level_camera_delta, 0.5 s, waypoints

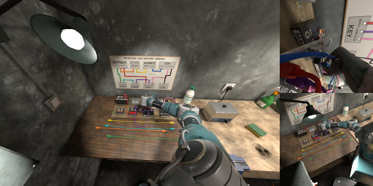R 172 658 624, 75 66 8, -4 -7 100, 0, tips 14 38 123, 16 58 126, 7 45 63, -10 42 56, -22 42 51. Base. Camera 719, 0 66 75, 100 0 0

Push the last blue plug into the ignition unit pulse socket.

R499510496499500500500t502517493i504481492m500500500r500501500l500500500 B500500500
